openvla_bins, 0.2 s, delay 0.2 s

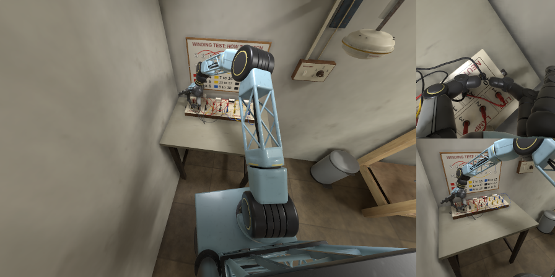R -130 -263 1074, -37 63 68, -63 -71 32, 14, tips 0 -21 157, 30 123 159, 0 16 159, -30 122 159. Base. Camera 786, 0 -59 -81

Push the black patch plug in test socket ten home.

128 128 128 128 128 128 12 128 133 128 128 128 128 128 124 128 128 128 128 128 128 128
